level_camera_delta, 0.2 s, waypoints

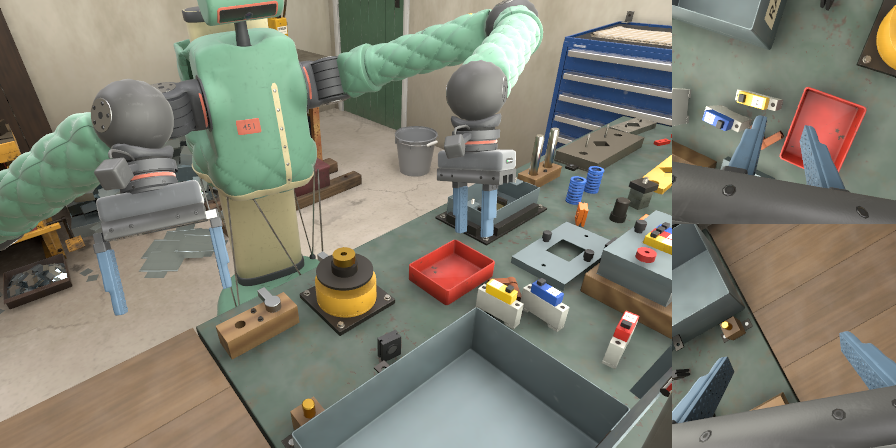R -212 340 402, 17 83 -52, -95 0 -32, 110. L 196 403 600, -1 94 -35, -66 25 70, 36. Base. Camera 539, -3 54 84, 100 6 0

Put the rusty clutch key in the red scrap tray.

R500500500500499500501 L568529490504428527500 B500500500
